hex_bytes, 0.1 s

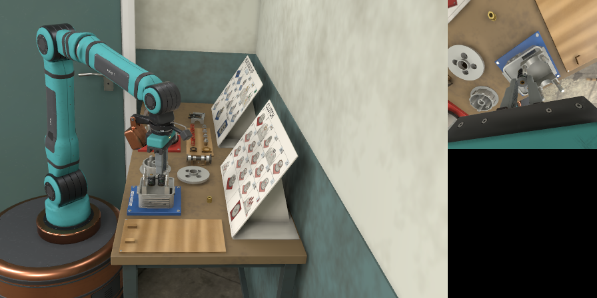R -144 669 1225, 0 100 0, -26 0 -97, 20. Camera 776, 3 44 90, 100 -7 0

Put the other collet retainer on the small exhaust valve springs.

8027FB815800800800FFA
